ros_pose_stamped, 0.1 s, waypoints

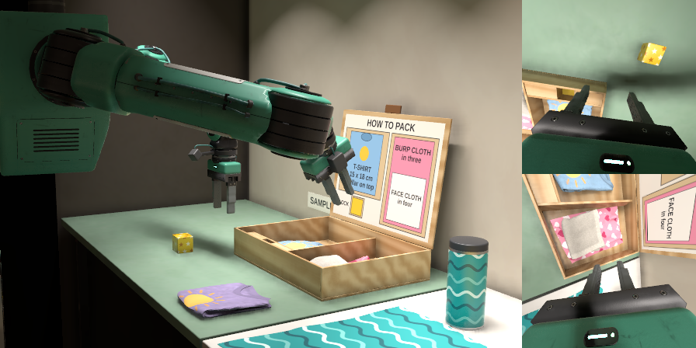R 654 -159 219, 48 13 -87, 86 11 49, 30. L 501 198 136, -1 -1 -100, -10 99 -1, 72. Base. Camera -74 -1432 493, 38 91 -15, 92 -39 0
right_pose: {position: {x: 0.6541, y: -0.1592, z: 0.2194}, orientation: {x: 0.633, y: 0.730, z: 0.215, w: 0.143}}
right_gripper: {position: 0.0303}
left_pose: {position: {x: 0.5007, y: 0.1978, z: 0.1359}, orientation: {x: 0.051, y: -0.999, z: 0.004, w: 0.004}}
left_gripper: {position: 0.0724}
base: {forward: 0.0000, left: 0.0000, turn_left: 0.000}

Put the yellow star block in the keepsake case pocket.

right_pose: {position: {x: 0.6536, y: -0.1593, z: 0.2199}, orientation: {x: 0.634, y: 0.730, z: 0.213, w: 0.137}}
left_pose: {position: {x: 0.4890, y: 0.2117, z: 0.1351}, orientation: {x: 0.051, y: -0.999, z: 0.003, w: 0.005}}
base: {forward: -0.0003, left: 0.0001, turn_left: 0.000}
